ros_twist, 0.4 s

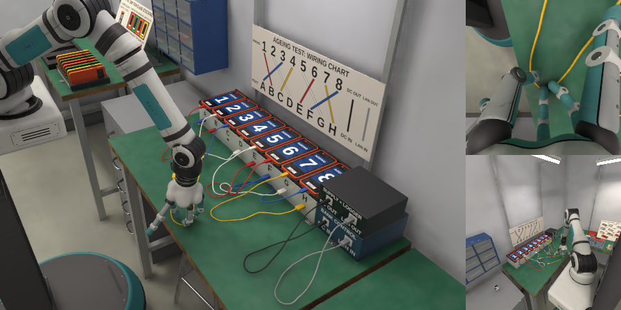R 380 -378 17, -8 16 -98, 47 -87 -18, 18, tips 0 -17 147, 109 -35 133, 10 14 146, -9 14 146, -109 -36 133. Base. Camera 35 -1236 861, 43 71 -57, 85 -52 -1

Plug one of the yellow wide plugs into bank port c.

twist: {linear: {x: -0.012, y: -0.032, z: 0.001}, angular: {x: 0.00, y: 0.00, z: 0.00}}
gripper: {position: 0.027}
thumb: {thumb_x: 0.000, thumb_y: 0.000, thumb_z: 0.000}
index: {index_x: 0.000, index_y: 0.000, index_z: 0.000}
middle: {middle_x: 0.000, middle_y: 0.000, middle_z: 0.000}
ring: {ring_x: 0.000, ring_y: 0.000, ring_z: 0.000}
little: {little_x: 0.000, little_y: 0.000, little_z: 0.000}
cmd_vel: {linear: {x: 0.000, y: 0.000}, angular: {z: 0.000}}
